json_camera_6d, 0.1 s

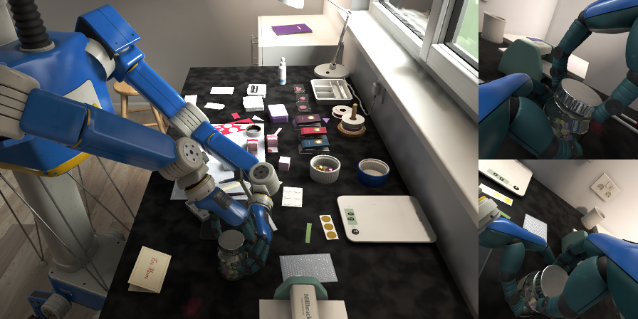R -15 176 825, 2 82 58, 89 24 -38, 49, tips 16 14 124, 22 77 125, 5 78 125. L -14 223 856, -71 68 -19, -61 -45 66, 60, tips 15 -9 124, 22 -82 126, 4 -84 125. Camera 724, -3 -81 -58
{"right": {"position": [-0.015, 0.176, 0.825], "rotation": [0.448, -0.523, 0.725, 0.894, 0.242, -0.377], "gripper": 0.049, "thumb": [0.016, 0.014, 0.124], "index": [0.022, 0.077, 0.125], "middle": [0.005, 0.078, 0.125]}, "left": {"position": [-0.014, 0.223, 0.856], "rotation": [-0.364, -0.576, -0.731, -0.606, -0.449, 0.656], "gripper": 0.060, "thumb": [0.015, -0.009, 0.124], "index": [0.022, -0.082, 0.126], "middle": [0.004, -0.084, 0.125]}}

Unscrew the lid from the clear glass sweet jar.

{"right": {"position": [-0.016, 0.177, 0.824], "rotation": [0.149, -0.579, 0.802, 0.989, 0.068, -0.135], "gripper": 0.034, "thumb": [0.016, 0.048, 0.115], "index": [0.020, 0.057, 0.121], "middle": [0.005, 0.066, 0.122]}, "left": {"position": [-0.014, 0.225, 0.857], "rotation": [-0.367, -0.577, -0.729, -0.605, -0.447, 0.659], "gripper": 0.045, "thumb": [0.015, -0.044, 0.118], "index": [0.020, -0.060, 0.122], "middle": [0.004, -0.073, 0.124]}}
